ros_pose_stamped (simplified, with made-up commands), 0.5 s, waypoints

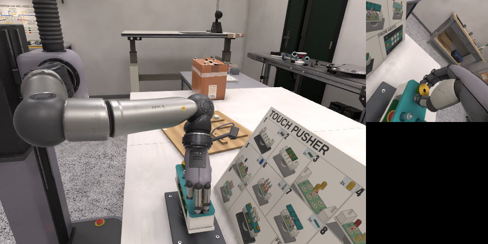R 420 -460 865, 1 0 -100, -26 -97 0, 20, tips 14 23 104, 20 55 105, 5 55 105, -9 36 47. Base. Camera 300 -837 1220, 18 90 -39, 98 -19 2
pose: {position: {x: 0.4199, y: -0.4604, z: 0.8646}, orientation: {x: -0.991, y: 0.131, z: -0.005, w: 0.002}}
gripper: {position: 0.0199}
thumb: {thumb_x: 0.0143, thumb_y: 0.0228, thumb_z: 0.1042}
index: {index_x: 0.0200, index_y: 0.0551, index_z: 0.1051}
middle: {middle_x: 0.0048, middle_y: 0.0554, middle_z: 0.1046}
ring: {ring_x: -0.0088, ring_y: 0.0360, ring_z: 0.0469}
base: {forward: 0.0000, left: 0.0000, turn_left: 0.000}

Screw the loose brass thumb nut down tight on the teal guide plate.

pose: {position: {x: 0.4174, y: -0.4609, z: 0.8646}, orientation: {x: -0.992, y: 0.129, z: -0.003, w: 0.001}}
gripper: {position: 0.0269}
thumb: {thumb_x: 0.0145, thumb_y: 0.0185, thumb_z: 0.1044}
index: {index_x: 0.0205, index_y: 0.0591, index_z: 0.1053}
middle: {middle_x: 0.0049, middle_y: 0.0593, middle_z: 0.1048}
ring: {ring_x: -0.0088, ring_y: 0.0347, ring_z: 0.0481}
base: {forward: 0.0001, left: -0.0004, turn_left: 0.000}
